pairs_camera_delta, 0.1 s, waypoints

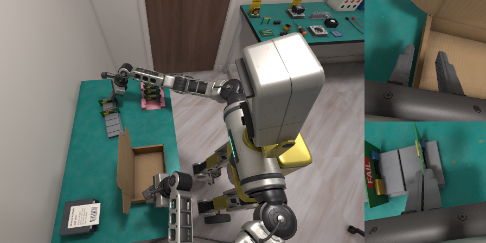R -402 -136 1038, -57 57 59, -34 -82 47, 1. L -130 294 720, -60 47 64, -14 -85 50, 32. Base. Camera 894, 4 -51 -86

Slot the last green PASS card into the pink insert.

R: position x=+1 y=-4 z=-7 rotation rx=+0.0 ry=+0.2 rz=+0.2 | L: position x=+0 y=+0 z=+0 rotation rx=-0.1 ry=-0.1 rz=+0.2 | base forward=+0 left=+0 turn_left=+0.0
